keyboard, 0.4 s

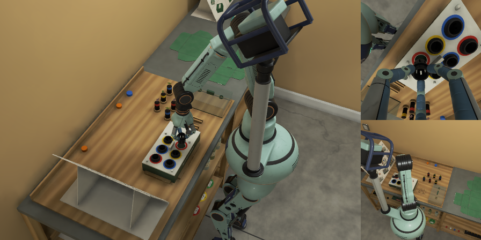R 30 1309 1158, 0 100 1, -97 -1 23, 30, tips 0 -22 146, 20 12 147, -21 12 147. Base. Camera 2313, 1 72 69, 100 -2 0

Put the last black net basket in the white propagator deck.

> f6 s1 x14
